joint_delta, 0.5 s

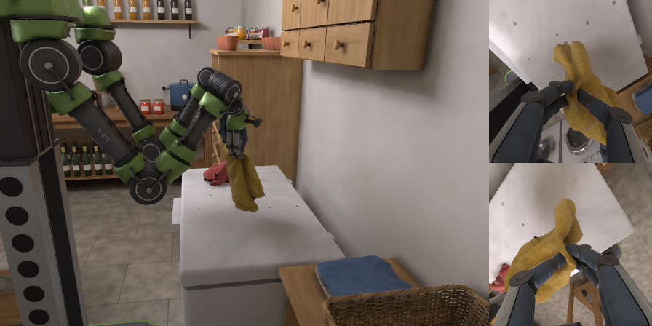R joints -11 25 120 31 -107 155, 546 -63 1146, 5 7 -100, -56 -83 -8, 0, tips 0 -12 144, 12 2 147, -12 5 147. L joints -14 23 124 18 -104 166, 540 71 1148, 7 -6 -100, 77 -63 9, 1, tips 0 14 146, 12 -4 148, -12 -5 147. Torso joints 688. Base. Camera 414 -1133 1484, 13 94 -32, 99 -14 1

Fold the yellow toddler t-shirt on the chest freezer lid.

R498500500498500501500t500527485i500477487m500477488 L502500501501499499499t500470482i500525485m500522487 B499513500
